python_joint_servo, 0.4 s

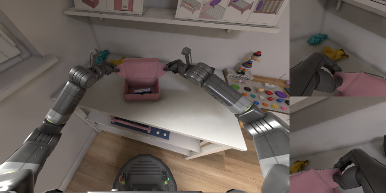R joints 59 43 -51 109 31 -56 107, 616 -124 154, 40 71 -57, 87 -49 0, 0, tips 14 40 124, 23 51 125, 6 55 126, -9 40 59, -21 40 54. L joints 43 35 -27 112 27 -66 93, 606 160 154, 45 -68 -57, -83 -56 0, 0, tips 14 -39 124, 23 -51 124, 6 -55 125, -10 -40 61, -21 -40 55. Torso joints 215. Base. Head 0 46. Camera 132 0 513, 61 0 -79, 0 -100 0
right.servo_j([1.032, 0.758, -0.882, 1.896, 0.534, -0.980, 1.868])
right.gripper.move(0.000)
right.move_thumb(0.014, 0.040, 0.124)
right.move_index(0.023, 0.051, 0.125)
right.move_middle(0.006, 0.055, 0.126)
right.move_ring(-0.009, 0.040, 0.059)
right.move_little(-0.021, 0.040, 0.054)
left.servo_j([0.751, 0.611, -0.467, 1.960, 0.469, -1.151, 1.622])
left.gripper.move(0.000)
left.move_thumb(0.014, -0.039, 0.124)
left.move_index(0.023, -0.051, 0.124)
left.move_middle(0.006, -0.055, 0.125)
left.move_ring(-0.010, -0.040, 0.061)
left.move_little(-0.021, -0.040, 0.055)
torso.move(0.215)
base.move(0.000, 0.000, 0.000)
head.move(-0.001, 0.798)

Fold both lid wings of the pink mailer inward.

right.servo_j([0.985, 0.625, -0.888, 2.007, 0.203, -1.351, 2.139])
right.move_thumb(0.017, 0.055, 0.117)
right.move_index(0.021, 0.045, 0.122)
right.move_middle(0.006, 0.043, 0.120)
right.move_ring(-0.010, 0.042, 0.057)
right.move_little(-0.021, 0.041, 0.052)
left.servo_j([0.735, 0.480, -0.541, 2.064, 0.085, -1.437, 1.872])
left.move_thumb(0.017, -0.054, 0.118)
left.move_index(0.022, -0.046, 0.122)
left.move_middle(0.005, -0.046, 0.121)
left.move_ring(-0.010, -0.041, 0.057)
left.move_little(-0.021, -0.041, 0.052)
torso.move(0.216)
